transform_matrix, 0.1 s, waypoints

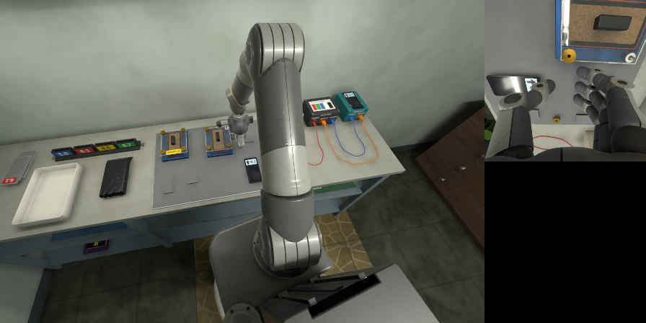R 609 -89 94, 0 0 -100, 98 -22 1, 36, tips 0 -31 175, 30 29 178, 0 29 178, -30 29 178. Camera 5 131 894, 50 -20 -84, -36 -93 0
matrix: 0.217 0.976 0.005 0.609 0.976 -0.217 -0.003 -0.089 -0.002 0.005 -1.000 0.094; gripper: 0.036; thumb: 0.000 -0.031 0.175; index: 0.030 0.029 0.178; middle: 0.000 0.029 0.178; ring: -0.030 0.029 0.178

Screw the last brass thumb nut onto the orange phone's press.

matrix: -0.080 0.997 -0.001 0.587 0.997 0.080 -0.001 -0.145 -0.001 -0.001 -1.000 0.084; index: 0.030 0.028 0.178; ring: -0.030 0.028 0.178
